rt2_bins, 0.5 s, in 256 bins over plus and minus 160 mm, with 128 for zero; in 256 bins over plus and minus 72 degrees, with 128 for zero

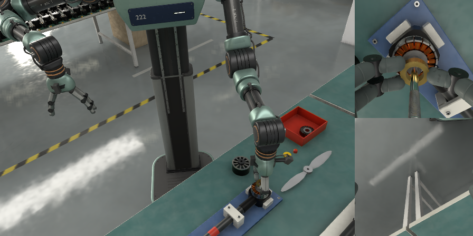R 321 -352 294, 0 0 -100, 0 100 0, 126, tips 0 -75 146, 12 74 147, -12 74 147. L 561 270 89, 0 0 -100, 99 -12 0, 21, tips 0 21 130, 12 -17 131, -12 -16 131. Base. Camera 1121 46 868, -77 -3 -64, 4 99 -10

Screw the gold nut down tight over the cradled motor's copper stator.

0 128 128 128 128 128 128 0 128 128 128 128 128 128 128 128 128 128 128 119 128 128 128 244 128 128 128 128 128 128 128 128 128 128 128 128
